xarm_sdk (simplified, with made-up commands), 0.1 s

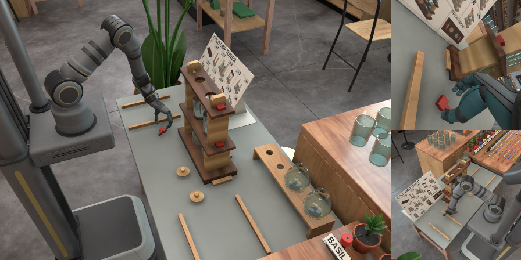R 398 82 41, -18 -17 -97, 69 -72 0, 43, tips 13 11 105, 18 67 105, 3 67 105. Base. Camera 173 -1024 1011, 24 70 -67, 94 -34 -3
arm.set_servo_cartesian([397.7, 81.5, 40.6, -179.9, 14.1, 44.0])
arm.set_gripper_position(453)
arm.move_thumb(12.7, 11.2, 104.7)
arm.move_index(17.7, 66.8, 105.1)
arm.move_middle(3.1, 66.8, 104.8)
base.move(0.0, 0.0, 0.0)

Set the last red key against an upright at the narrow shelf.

arm.set_servo_cartesian([397.7, 79.7, 25.1, -179.9, 14.1, 43.6])
arm.set_gripper_position(456)
arm.move_thumb(12.3, 11.0, 104.0)
arm.move_index(17.7, 67.5, 105.1)
arm.move_middle(3.1, 67.0, 104.9)
base.move(0.0, 0.1, 0.0)
